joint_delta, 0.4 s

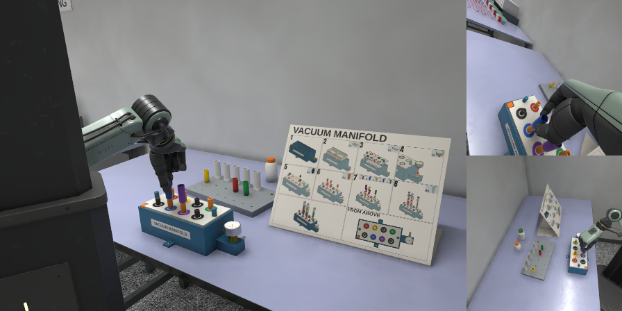R joints 78 -15 121 32 -79 -49, 268 -309 157, 7 -3 -100, 88 -47 8, 6, tips 20 39 148, 22 74 151, 8 54 76, -13 52 68. Torso joints 806. Base. Camera -722 -107 545, 88 -35 -31, -39 -92 -6

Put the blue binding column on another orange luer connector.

R500501505499495503512t500490500i499508500m500500502r500498505 B500500500
